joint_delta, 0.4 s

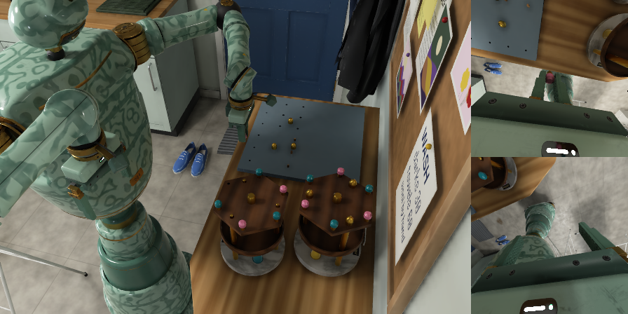R joints 117 54 -82 134 -102 124 -139, 273 -200 419, 0 0 -100, 0 -100 0, 110. L joints 95 57 -101 122 117 -99 102, 377 246 230, 0 1 -100, 13 -99 -1, 16. Torso joints 473. Base. Camera 744 -541 1016, -32 63 -71, 91 41 -5

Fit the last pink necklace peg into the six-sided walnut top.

R500501500500500500500500 L528318513429549498561484 B500500500
